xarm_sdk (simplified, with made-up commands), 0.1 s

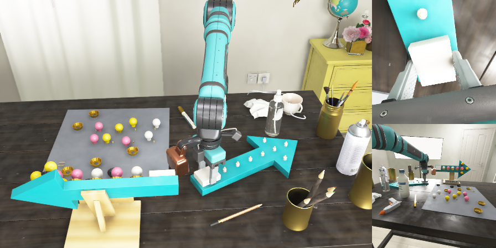R 776 162 43, 0 0 -100, 65 76 0, 51. Camera 1551 369 834, -75 -27 -60, -33 94 0
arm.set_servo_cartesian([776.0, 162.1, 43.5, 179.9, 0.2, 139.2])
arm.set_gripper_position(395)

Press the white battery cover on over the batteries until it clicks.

arm.set_servo_cartesian([776.0, 162.3, 32.2, 180.0, 0.1, 139.2])
arm.set_gripper_position(319)
